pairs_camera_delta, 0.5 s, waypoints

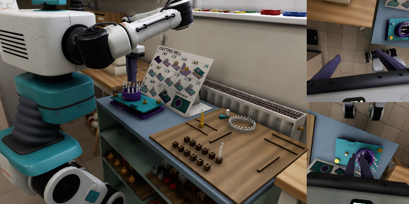R -103 -109 1101, -1 91 42, -74 -29 60, 16. L -391 -312 1236, -1 91 41, 79 26 -55, 128. Base. Camera 1236, 1 -91 -41

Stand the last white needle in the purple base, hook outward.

R: position x=+92 y=+61 z=-103 rotation rx=-1.1 ry=+49.2 rz=+22.4 | L: position x=+0 y=+0 z=+0 rotation rx=+0.1 ry=+0.0 rz=+0.0 | base forward=+0 left=+0 turn_left=+0.0
